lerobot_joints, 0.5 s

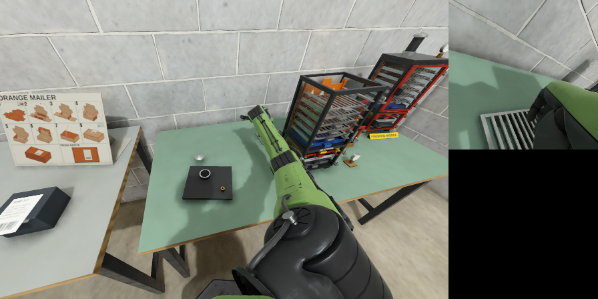R joints 36 51 57 -78 50, 489 -707 770, -7 -19 -98, 21 -96 17, 29, tips 16 17 107, 16 77 108, 7 44 74, -10 40 66. Torso joints 513. Base. Head -42 42. Camera 112 -57 1276, 55 -50 -67, -67 -74 0
{"j1.pos": 36.5, "j2.pos": 51.2, "j3.pos": 57.4, "j4.pos": -77.8, "j5.pos": 50.3, "grip.pos": 30, "thumb_x.pos": 16.2, "thumb_y.pos": 16.7, "thumb_z.pos": 106.8, "index_x.pos": 16.1, "index_y.pos": 77.1, "index_z.pos": 108.0, "middle_x.pos": 6.6, "middle_y.pos": 43.6, "middle_z.pos": 74.2, "ring_x.pos": -10.1, "ring_y.pos": 39.8, "ring_z.pos": 65.8, "t1.pos": 513.3, "forward.pos": 0.0, "left.pos": 0.0, "turn_left.pos": 0.0, "pan.pos": -42.0, "tilt.pos": 41.7}

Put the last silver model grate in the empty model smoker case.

{"j1.pos": 42.9, "j2.pos": 54.4, "j3.pos": 44.7, "j4.pos": -90.8, "j5.pos": 74.4, "grip.pos": 29, "thumb_x.pos": 16.1, "thumb_y.pos": 16.7, "thumb_z.pos": 106.8, "index_x.pos": 16.1, "index_y.pos": 77.2, "index_z.pos": 108.0, "middle_x.pos": 6.6, "middle_y.pos": 43.6, "middle_z.pos": 74.0, "ring_x.pos": -10.1, "ring_y.pos": 39.7, "ring_z.pos": 65.6, "t1.pos": 513.3, "forward.pos": 0.0, "left.pos": 0.0, "turn_left.pos": 0.0, "pan.pos": -42.0, "tilt.pos": 41.7}
